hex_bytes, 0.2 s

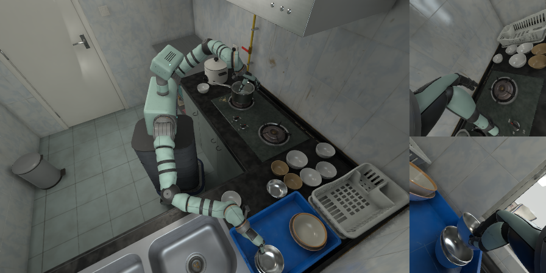R 192 943 151, 31 87 -37, 56 -49 -67, 0, tips 13 32 104, 18 40 105, 2 41 104. L 212 658 880, 0 100 0, -100 0 -5, 81, tips 13 10 103, 18 -89 104, 3 -90 105. Base. Camera 1061, -4 77 64, 100 5 0

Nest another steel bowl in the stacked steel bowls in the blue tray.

81579D8BC8178247F4FFF800800800800800800800800800800800800800800800000800800800800800800800800800800800800
